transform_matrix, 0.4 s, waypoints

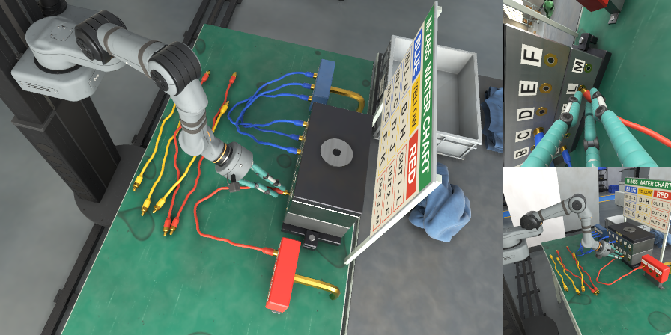R 736 -151 74, 81 -1 -59, -30 -86 -41, 21. Base. Camera 717 -647 1081, -6 48 -88, 97 23 6
matrix: 0.504 -0.301 0.810 0.736 -0.506 -0.862 -0.005 -0.151 0.700 -0.407 -0.587 0.074; gripper: 0.021
base: 0.000 0.000 0.000

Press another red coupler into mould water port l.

matrix: 0.499 -0.297 0.814 0.744 -0.505 -0.863 -0.006 -0.152 0.704 -0.408 -0.581 0.075; gripper: 0.010
